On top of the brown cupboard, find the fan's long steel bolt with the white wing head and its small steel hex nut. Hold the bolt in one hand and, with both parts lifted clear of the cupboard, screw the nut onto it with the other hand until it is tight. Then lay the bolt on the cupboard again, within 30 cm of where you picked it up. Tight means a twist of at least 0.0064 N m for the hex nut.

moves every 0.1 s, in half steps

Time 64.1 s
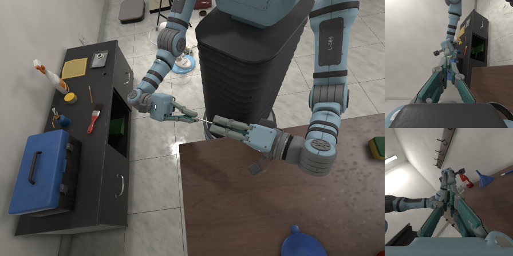C561 R480625326584478450476568430004e463622403 L500620314417523551533594511007e577627333

L500500500412524554500
L500500500433518544500
L500500500467508521500
hold
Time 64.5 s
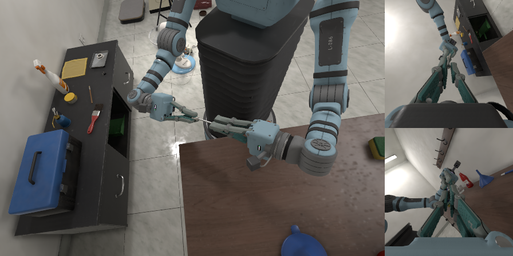C561 R480625326584478450476568430004e463622403 L499620314417523550509595471008e577627333

hold
L500500500500500500510
hold
hold
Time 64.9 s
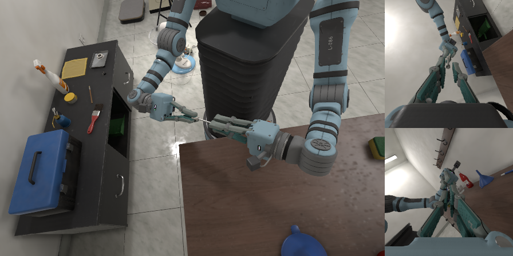C561 R480625326584478450476568430004e463622403 L499620313417523550509595471016e577627333

hold
L505498498
L525492486
R501500498 L541490472501500498500
